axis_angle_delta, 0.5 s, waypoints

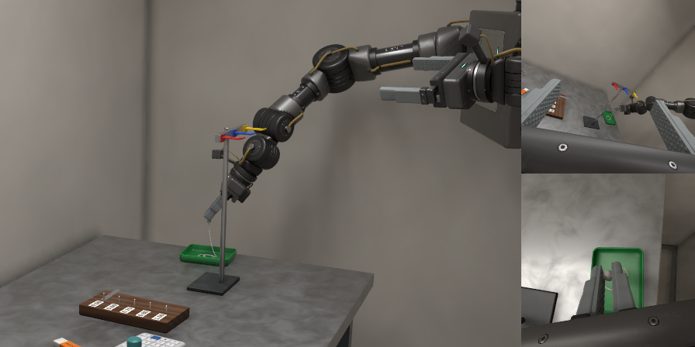R 729 -267 122, 60 0 -80, -1 -100 0, 10. L 394 436 552, 78 -62 -7, -56 -75 36, 110. Camera 665 1799 671, -3 -98 -21, -100 2 4

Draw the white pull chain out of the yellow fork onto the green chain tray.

right position: 0.0 0.0 -8.2; rotation: -0.17 -0.96 0.22 0.2; gripper: 0.0
left position: 0.0 0.0 0.0; rotation: -0.59 -0.29 0.75 0.1
